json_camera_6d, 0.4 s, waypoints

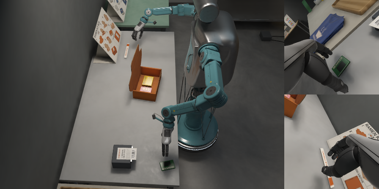R -37 -470 2204, -11 73 67, -73 40 -56, 32, tips 15 24 125, 21 71 125, 4 71 125. L 132 303 1539, 2 66 75, 6 -75 66, 92, tips 15 7 124, 21 -100 125, 4 -100 125. Base. Camera 1485, -2 -65 -76
{"right": {"position": [-0.037, -0.470, 2.204], "rotation": [0.677, 0.550, -0.490, -0.728, 0.398, -0.559], "gripper": 0.032, "thumb": [0.015, 0.024, 0.125], "index": [0.021, 0.071, 0.125], "middle": [0.004, 0.071, 0.125]}, "left": {"position": [0.132, 0.303, 1.539], "rotation": [-0.998, -0.033, 0.055, 0.061, -0.748, 0.661], "gripper": 0.092, "thumb": [0.015, 0.007, 0.124], "index": [0.021, -0.100, 0.125], "middle": [0.004, -0.100, 0.125]}, "base": [0.000, 0.000, 0.000]}

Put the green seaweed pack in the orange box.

{"right": {"position": [-0.037, -0.470, 2.204], "rotation": [0.677, 0.550, -0.490, -0.728, 0.398, -0.558], "gripper": 0.032, "thumb": [0.015, 0.024, 0.124], "index": [0.021, 0.071, 0.126], "middle": [0.004, 0.071, 0.125]}, "left": {"position": [0.140, 0.368, 1.527], "rotation": [-0.983, 0.150, -0.107, -0.183, -0.728, 0.661], "gripper": 0.092, "thumb": [0.015, 0.007, 0.124], "index": [0.021, -0.100, 0.125], "middle": [0.004, -0.100, 0.125]}, "base": [0.000, 0.001, 0.000]}
